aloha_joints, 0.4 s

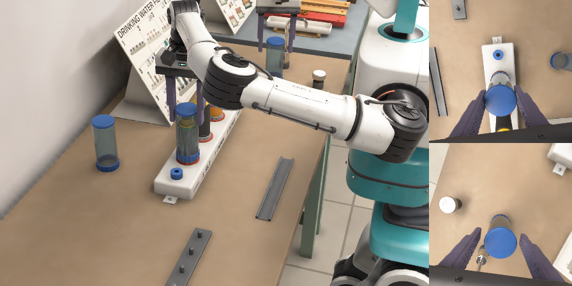R joints 110 75 -108 90 -85 91 -91, 442 -480 972, 0 0 -100, 96 27 0, 79. L joints 106 15 -99 74 -74 90 152, 523 60 1022, 0 0 -100, 100 8 0, 56. Torso joints 370. Base. Camera 51 1238 1807, 27 -78 -56, -95 -32 0
[1.844, 0.264, -1.719, 1.285, -1.298, 1.571, 2.649, 0.44, 1.914, 1.306, -1.879, 1.571, -1.482, 1.593, -1.593, 0.62, 0.370, 0.000, 0.000, 0.000]

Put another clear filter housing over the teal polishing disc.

[1.844, 0.267, -1.721, 1.293, -1.299, 1.570, 2.652, 0.36, 1.913, 1.309, -1.876, 1.577, -1.483, 1.593, -1.590, 0.30, 0.370, 0.000, 0.000, 0.000]
